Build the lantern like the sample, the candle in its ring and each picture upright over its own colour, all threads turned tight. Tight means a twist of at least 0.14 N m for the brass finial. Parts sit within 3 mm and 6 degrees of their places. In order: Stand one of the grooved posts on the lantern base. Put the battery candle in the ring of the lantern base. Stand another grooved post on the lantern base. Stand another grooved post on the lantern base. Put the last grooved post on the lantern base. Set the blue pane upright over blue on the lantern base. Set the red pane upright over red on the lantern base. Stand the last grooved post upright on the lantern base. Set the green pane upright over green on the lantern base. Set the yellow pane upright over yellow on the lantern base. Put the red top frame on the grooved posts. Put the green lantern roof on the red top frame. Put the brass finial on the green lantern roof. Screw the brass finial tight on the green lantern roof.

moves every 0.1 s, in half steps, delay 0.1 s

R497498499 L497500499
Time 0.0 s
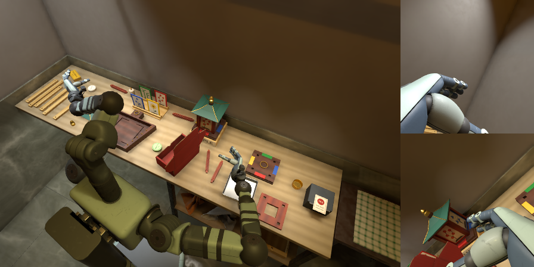C552 R538737404431496572567535565081t513490603i518589604m503590605r489590602e544700290 L354696489522506597592531477081t513510603i518411604m503411605r489410602e419664411

hold
L499506503497500503500
L499516509491498506500e495502504
L500528517487498510500e490498506
L505540522483498516500e487500512
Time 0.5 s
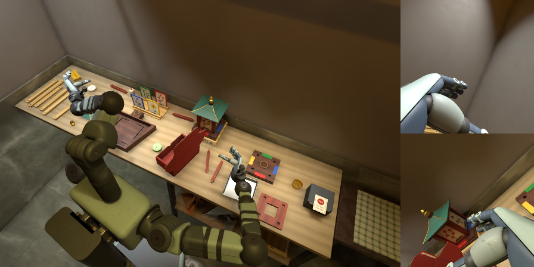C552 R538737404431496572567536565081t513490603i518589604m503590605r489590602e544700291 L354698490521510597592533477081t513510603i518411604m503411605r489410602e419664411

L507554527476496520500e484504515
L511562532472498522500e483504516
L518570534467498526500e479504517
L524578533464500529500e475504519
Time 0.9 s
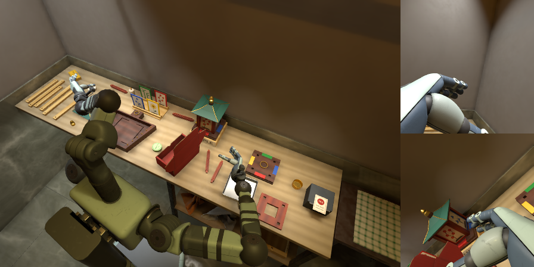C552 R538737404431496572567536565081t513490603i518589604m503590605r489590602e544700291 L356710496516530594587541472081t513510603i518411604m503411605r489410602e415664414

L529582534461504531500e473506519
L534586531460506534500e471508520
L542586529458510534500e468508522
L549584526456514535500e466508522
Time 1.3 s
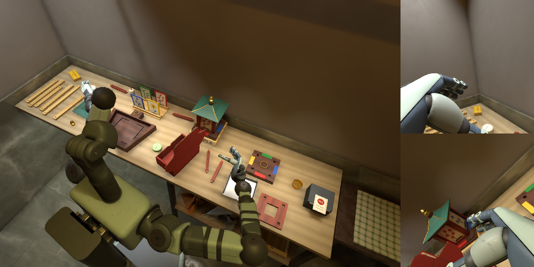C552 R538737404431496572567536565081t513490603i518589604m503590605r489590602e544701290 L363732504506562578573551454081t513510603i518411604m503411605r489410602e407666420

L557580523456516535500e466508522
L561572517455520533500e465510521
L565562512456524531500e464510519
L568552509458528530500e464512517
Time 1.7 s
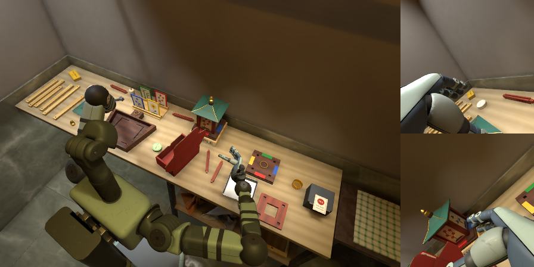C552 R538737405431496572567536565081t513490603i518589604m503590605r489590602e544700290 L376750509496585552551547428081t513510603i518411604m503411605r489410602e400668424

L569540505462530528500e464512517
L567528501465532525500e463512515
L565516500465534521500e465512514
L560506499468536517500e468512513
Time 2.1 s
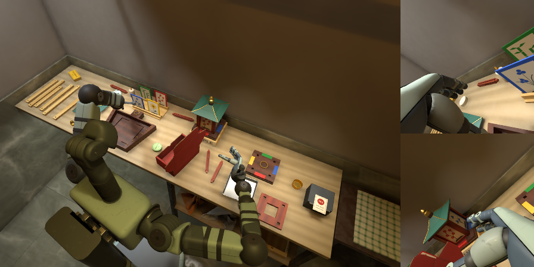C552 R538737405431496572567536565081t513490603i518589604m503590605r489590602e544700290 L390758509487595530528533410081t513510603i518411604m503411605r489410602e393670427

L556498499474536515500e470512510
L549492498478534511500e471514509
L542486498481532507500e473512509
L535482497483530507500e477510507
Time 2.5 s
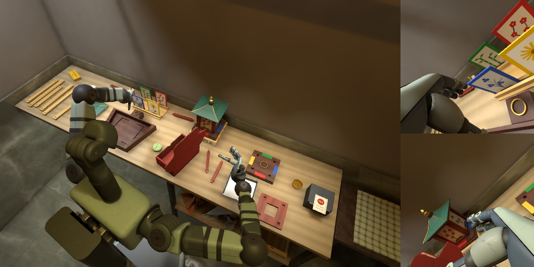C552 R538737405431496572567536565081t513490603i518589604m503590605r489590602e544700290 L404759509482598512496512401081t513510603i518411604m503411605r489410602e384672429

L531482496487528505500e481510507
L525482497491524504500e485510506
L518484497493520503500e489510504
L512486497494514502500e493508503
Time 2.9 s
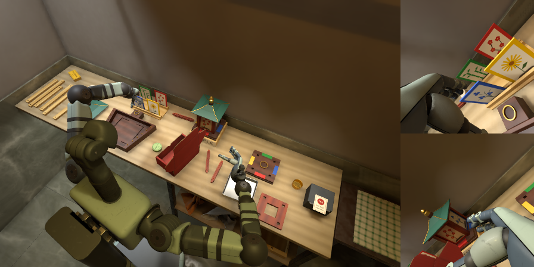C552 R538737405431496572567535565081t513490603i518589604m503590605r489590602e544700290 L410755508480598507478503403081t513510603i518411604m503411605r489410602e381673430

L506490498498508501500e497504503
L504496499500504500500
L499498498
hold
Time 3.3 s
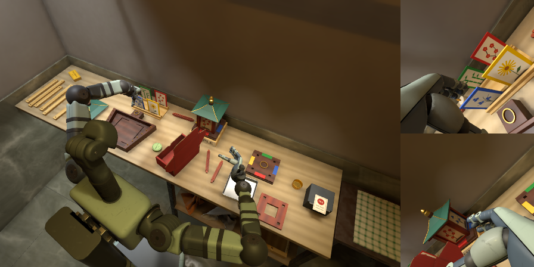C552 R538737405431496572567535565081t513490603i518589604m503590605r489590602e544700290 L412753508480598506470500404081t513510603i518411604m503411605r489410602e379674430

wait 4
L499498496
hold
hold
R506486509490504491500
R514474518479510480500
R515468522476512477500
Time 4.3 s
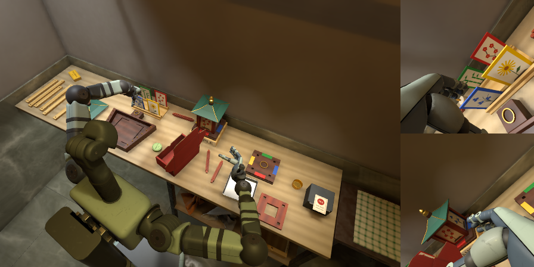C552 R538736405432500573568536564081t513490603i518589604m503590605r489590602e544698291 L412753508480598506470500404081t513510603i518411604m503411605r489410602e379674430

R513468523474512478500
R516468524474512478500
R516468524474512478500
R516470524474512478500
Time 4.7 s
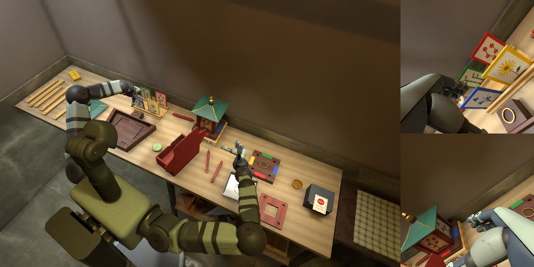C552 R543730411441526576580534550081t513490603i518589604m503590605r489590602e540684296 L412753508480598506471500404081t513510603i518411604m503411605r489410602e379674430

R516470524476512477500
R513470523476512477500
R513470523474512478500
R514470524474512478500
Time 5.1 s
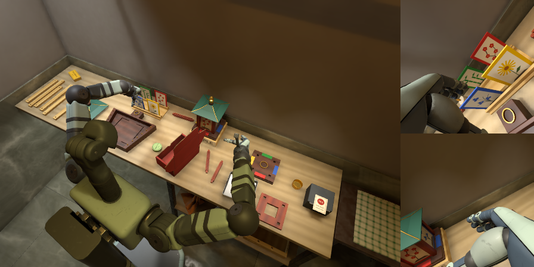C552 R547725416454550574589528536081t513490603i518589604m503590605r489590602e532670306 L412753508480598506470500404081t513510603i518411604m503411605r489410602e379674430

R515470526476512477500
R516472524476512477500
R516472524474512478500
R516472524474512478500
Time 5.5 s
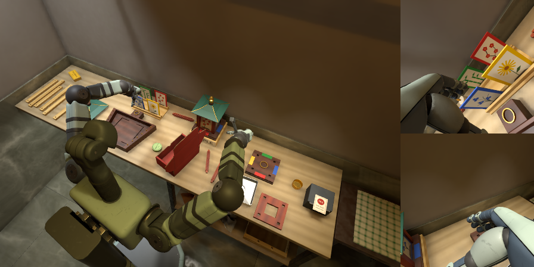C552 R552719422471570565596518523081t513490603i518589604m503590605r489590602e521660320 L412753508480598506470500404081t513510603i518411604m503411605r489410602e379674430

R514472524476512477500
R516474524476512477500
R515476522477510479500
R508484514487506488500
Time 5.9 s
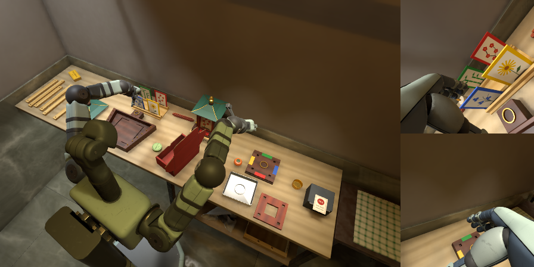C552 R556713428490585552599505512081t513490603i518589604m503590605r489590602e508656335 L412753508480598506470500404081t513510603i518411604m503411605r489410602e379674430

hold
hold
R501498493500500500500
hold
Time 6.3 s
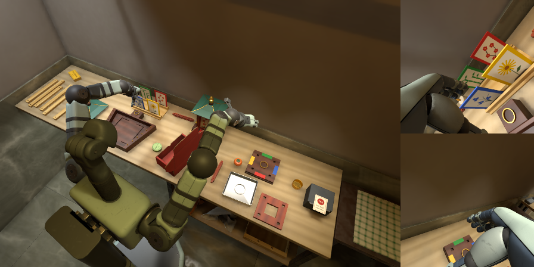C552 R557712430496588547600500509081t513490603i518589604m503590605r489590602e505657341 L412753508480598506470500404081t513510603i518411604m503411605r489410602e379674430

hold
hold
hold
R501498493
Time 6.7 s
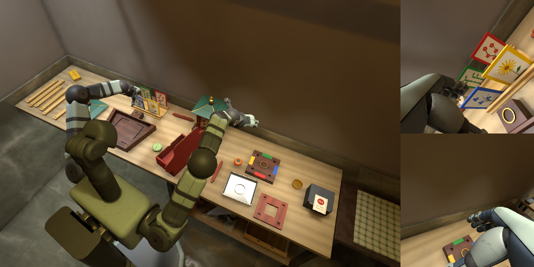C552 R557712430496589546600500509081t513490603i518589604m503590605r489590602e504657341 L412753508480598506470500404081t513510603i518411604m503411605r489410602e379674430

hold
hold
hold
hold
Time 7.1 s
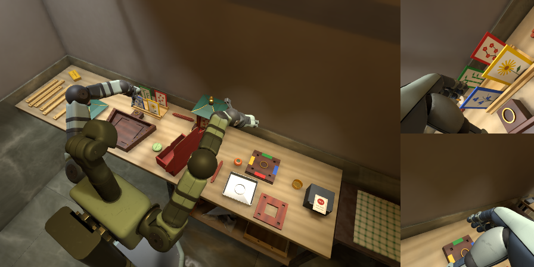C552 R557711429496588546600500509081t513490603i518589604m503590605r489590602e504657341 L412753508480598506470500404081t513510603i518411604m503411605r489410602e379674430

B499504499
B499512496
B498521493
B497529491
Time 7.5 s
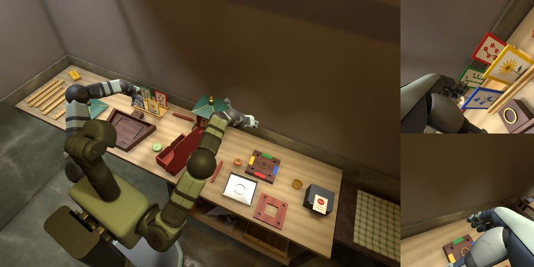C552 R555712429496588547600501508081t513490603i518589604m503590605r489590602e500657342 L411753510479598507469500405081t513510603i518411604m503411605r489410602e376674432

B495536489
B495543487
B495548485
L497498499 B494553484
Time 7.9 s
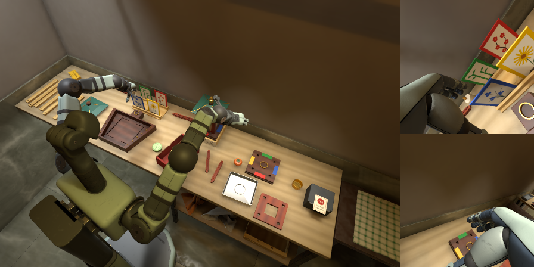C552 R542711433498588547600500504081t513490603i518589604m503590605r489590602e485657348 L401753520480598507466500406081t513510603i518411604m503411605r489410602e364674443

B493556483
B494559482
R497498497 B494560481
B494561481
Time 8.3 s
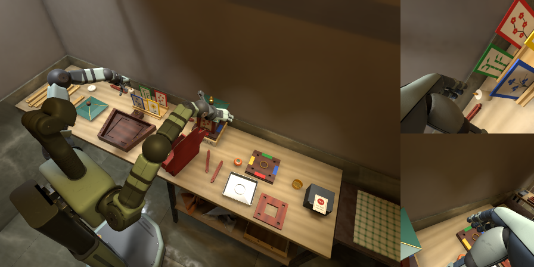C552 R525711439501588547600500498081t513490603i518589604m503590605r489590602e463657357 L389753533480598508460500408081t513510603i518411604m503411605r489410602e348674459

B493559482
B494557482
B494553483
B495549485
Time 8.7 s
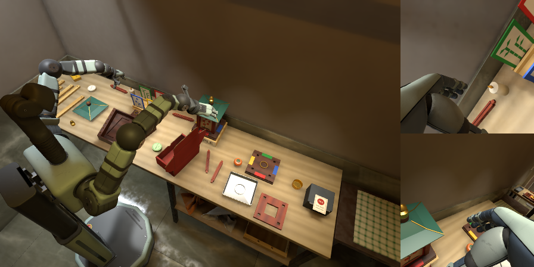C552 R510711446503588547600500493081t513490603i518589604m503590605r489590602e447657365 L379753546481598509456500410081t513510603i518411604m503411605r489410602e337674472

B495544487
B496537488
B496530490
L502496495500500500500 B497522493
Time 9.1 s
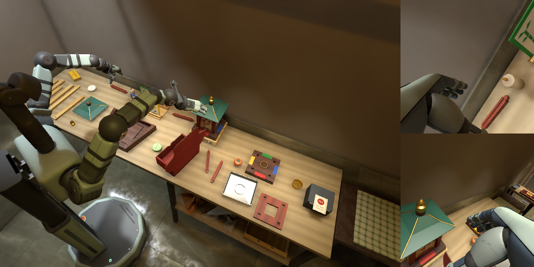C552 R499711451505589546599500489081t513490603i518589604m503590605r489590602e432657373 L372754557481598510452500412081t513510603i518411604m503411605r489410602e326674485

B498514496
hold
hold
hold
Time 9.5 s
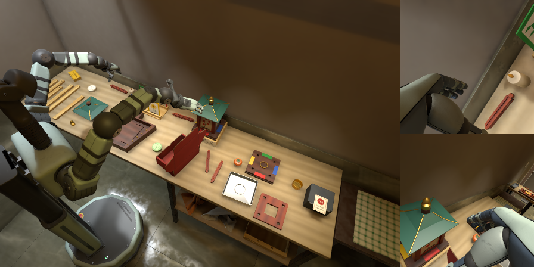C552 R496711453506588546599500488081t513490603i518589604m503590605r489590602e426657376 L370753560482598510451500413081t513510603i518411604m503411605r489410602e322674489

hold
hold
hold
hold
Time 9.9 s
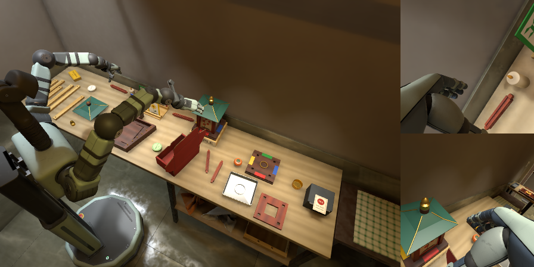C552 R496711452505588546599500488081t513490603i518589604m503590605r489590602e426657376 L370753559481598510451500413081t513510603i518411604m503411605r489410602e322674489

L500498496
hold
hold
hold
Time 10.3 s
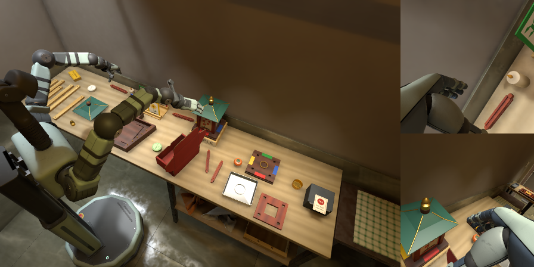C552 R496711452505588546599500488081t513490603i518589604m503590605r489590602e426657376 L370753559481598510451500413081t513510603i518411604m503411605r489410602e322674489

Li499500500m500504500r500501500
Li498500500m500524497r500515501
Li496500500m501545480r500540492
Li496500500m501546466r502554468
Lm501529461r502540454
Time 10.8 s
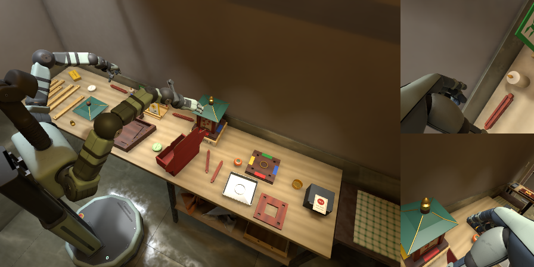C552 R496711452505588546599500488081t513490603i518589604m503590605r489590602e426657376 L370753559482598510451500413070t513510603i515411604m504444596r489437600e322674489

Lm501511475r502518462
hold
Lm501501496r500500494
L499500498t500499500i500502500m500500498
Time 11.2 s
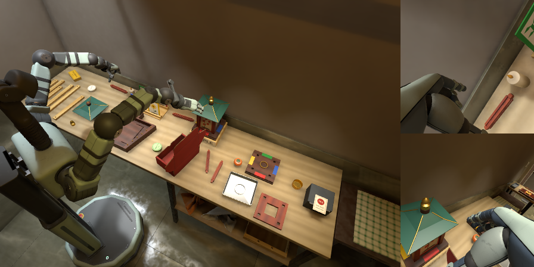C552 R496711452505588546599500488081t513490603i518589604m503590605r489590602e426657376 L370753559482598510451500413060t513511603i513412604m505463564r491466557e322674489

L500508500t500496501i500505501
L501520504t500492501i500508501
L504542511t500490501i500508500
L507562519t500489501i500506499
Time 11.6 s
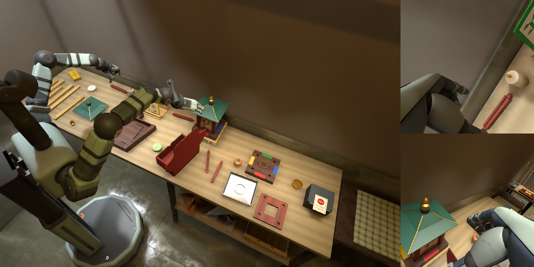C552 R496711452505588546599500488081t513490603i518589604m503590605r489590602e426657376 L371757560482598510451500413050t513505604i513422607m505463562r491466556e323675490

L509576522t500489500
L510580524t500489500i500504499
L510578524t500490500i500507500
L508570520t500490500i500510500
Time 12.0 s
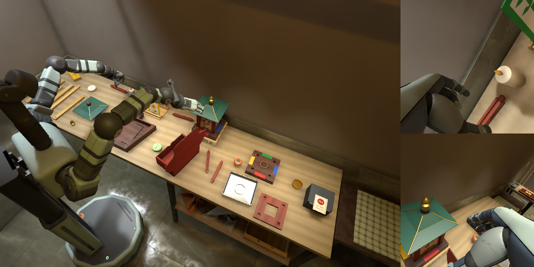C552 R496712452505588546599500488081t513490603i518589604m503590605r489590602e426657376 L373774566481598510451499413034t513492605i513427606m505463562r491466556e329686495

L507552512t500499500i500502500
L503530507t501487498i501514498m500500498r500500498
L501512502t500502500i500502500m500501500r501500500
Lt499499500i499504500
